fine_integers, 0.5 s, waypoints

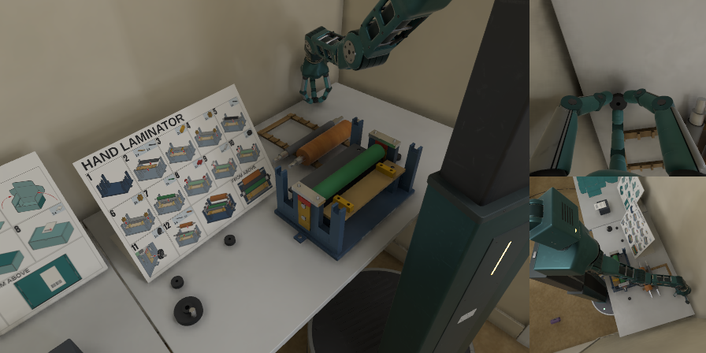R 619 -70 34, -2 -3 -100, -94 35 1, 21, tips 0 -18 152, 17 10 152, -17 10 152. Base. Camera -386 527 695, 70 -27 -66, -41 -91 -7
61933,-6982,3362,17740,-25568,170,2120,0,-1779,15164,1652,954,15203,-1718,992,15205,0,0,0

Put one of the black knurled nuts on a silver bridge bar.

54367,11736,8096,20977,-20204,268,619,0,-970,14789,460,258,14629,-534,330,14601,17,0,1
